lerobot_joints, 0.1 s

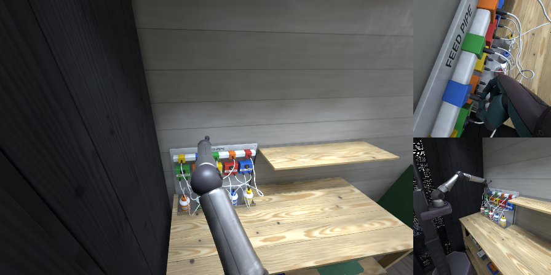R joints -19 60 -32 50 31 54 101, 798 98 396, 47 58 -67, 0 -76 -66, 0, tips 18 37 106, 19 54 108, 7 44 65, -10 40 58, -21 41 53. Torso joints 917. Base. Camera 35 143 1011, 87 -11 -47, -13 -99 0
{"j1.pos": -19.2, "j2.pos": 59.8, "j3.pos": -31.8, "j4.pos": 50.0, "j5.pos": 30.9, "j6.pos": 54.1, "j7.pos": 101.4, "grip.pos": 0, "thumb_x.pos": 17.5, "thumb_y.pos": 37.0, "thumb_z.pos": 105.9, "index_x.pos": 18.8, "index_y.pos": 54.1, "index_z.pos": 107.9, "middle_x.pos": 6.7, "middle_y.pos": 43.6, "middle_z.pos": 65.2, "ring_x.pos": -9.6, "ring_y.pos": 40.2, "ring_z.pos": 58.3, "little_x.pos": -21.5, "little_y.pos": 41.0, "little_z.pos": 52.8, "t1.pos": 916.9, "forward.pos": 0.0, "left.pos": 0.0, "turn_left.pos": 0.0}

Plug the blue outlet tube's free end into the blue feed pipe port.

{"j1.pos": -19.1, "j2.pos": 60.0, "j3.pos": -31.8, "j4.pos": 49.4, "j5.pos": 30.9, "j6.pos": 54.4, "j7.pos": 101.6, "grip.pos": 0, "thumb_x.pos": 19.5, "thumb_y.pos": 49.0, "thumb_z.pos": 98.9, "index_x.pos": 21.8, "index_y.pos": 41.1, "index_z.pos": 99.9, "middle_x.pos": 6.7, "middle_y.pos": 44.6, "middle_z.pos": 63.2, "ring_x.pos": -9.7, "ring_y.pos": 41.0, "ring_z.pos": 56.7, "little_x.pos": -21.4, "little_y.pos": 42.0, "little_z.pos": 50.8, "t1.pos": 916.9, "forward.pos": 0.0, "left.pos": 0.0, "turn_left.pos": 0.0}
